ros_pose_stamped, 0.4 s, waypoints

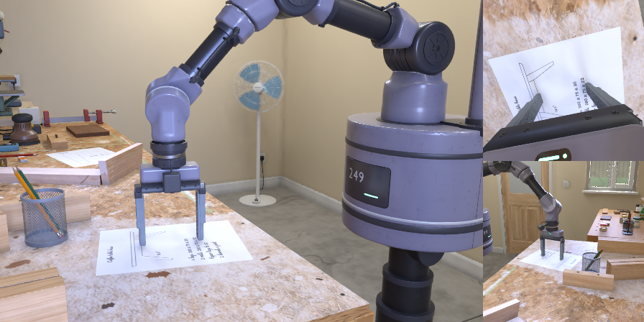R 599 -50 19, 0 0 -100, -98 21 0, 101. Camera 863 793 368, -43 -87 -22, -90 44 0
pose: {position: {x: 0.5991, y: -0.0501, z: 0.0186}, orientation: {x: -0.630, y: 0.777, z: 0.000, w: 0.001}}
gripper: {position: 0.1015}

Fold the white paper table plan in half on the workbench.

pose: {position: {x: 0.5990, y: -0.0501, z: 0.0109}, orientation: {x: -0.630, y: 0.777, z: 0.000, w: 0.001}}
gripper: {position: 0.0915}
